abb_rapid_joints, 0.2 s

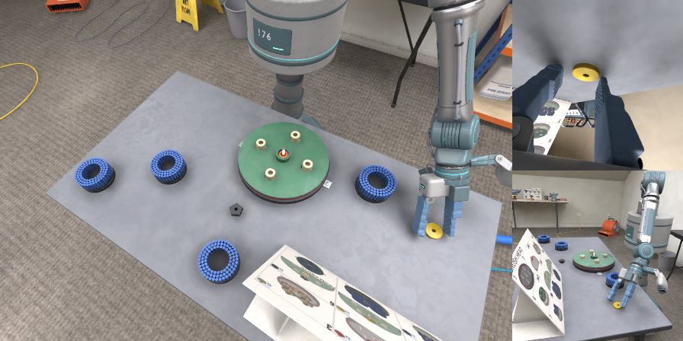R joints -62 78 67 68 -13 -42, 451 689 24, 47 45 -76, -57 81 12, 54. Torso joints 292. Base. Camera 871 437 694, -41 -31 -86, -54 84 -5
MoveAbsJ [-62.3,78.2,67.5,68.0,-13.2,-42.2], vmax, fine, tool0;
g_MoveTo 54.4;
Set_torso [292.1];
Set_base [0.0,0.0,0.0];

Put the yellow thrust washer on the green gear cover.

MoveAbsJ [-62.3,78.7,66.9,68.2,-13.2,-42.3], vmax, fine, tool0;
